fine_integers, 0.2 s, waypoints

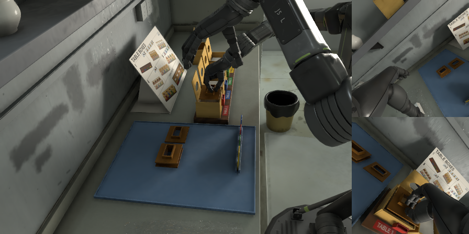R 506 -182 129, 5 -6 -100, 100 2 5, 0, tips 15 39 124, 24 54 125, 7 54 125, -10 42 56, -22 42 51. L 433 291 473, 0 0 -100, -100 0 0, 96, tips 15 12 123, 21 -106 124, 4 -106 125, -13 -107 122, -28 -104 102. Base. Camera 332 990 793, 24 -80 -56, -97 -23 -9
50552,-18221,12946,21497,21791,-86,50,1484,3853,12360,2392,5389,12501,655,5416,12484,-1041,4200,5589,-2215,4229,5085,43304,29122,47272,22212,-22210,-19,9600,1504,1200,12308,2109,-10566,12424,399,-10619,12530,-1253,-10691,12154,-2813,-10437,10222,0,0,0

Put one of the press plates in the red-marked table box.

50942,-18130,12346,21529,21813,-87,28,1678,5002,11945,2269,4869,12298,596,4833,12198,-1063,4222,5578,-2175,4229,5069,43317,29187,47253,22203,-22194,2,9600,1504,1200,12308,2109,-10566,12424,399,-10619,12530,-1253,-10691,12154,-2813,-10437,10222,10,7,-6
